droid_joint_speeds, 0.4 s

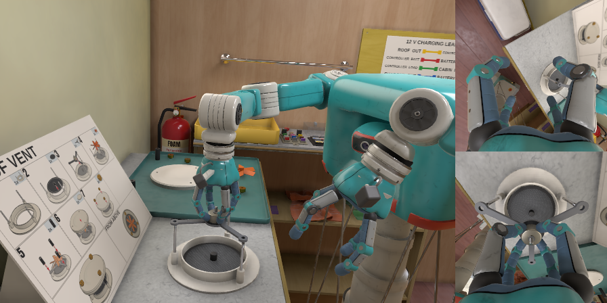R joints 92 3 -63 44 -101 95 -40, 524 48 120, -2 -2 -100, 12 -99 2, 26, tips 0 -19 123, 20 0 122, 0 20 123, -19 0 122. L joints 49 80 -32 130 -100 79 61, 437 292 190, 42 -19 -89, 91 5 42, 90, tips 0 52 124, 51 0 123, 0 -51 123, -51 0 123. Torso joints 388. Base. Camera 727 672 454, -32 -90 -29, -95 31 6

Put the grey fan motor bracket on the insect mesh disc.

[-0.06, -0.02, -0.04, 0.00, -0.03, -0.07, 0.02, 0.91, 0.000, 0.000, 0.000, 0.000, 0.000, 0.000, 0.000, 0.000, 0.000, 0.000, 0.000, 0.000, 0.00, 0.00, 0.00, 0.00, 0.00, 0.00, 0.00, 0.29, 0.000, 0.000, 0.000, 0.000, 0.000, 0.000, 0.000, 0.000, 0.000, 0.000, 0.000, 0.000, 0.000, 0.000, 0.000, 0.000]
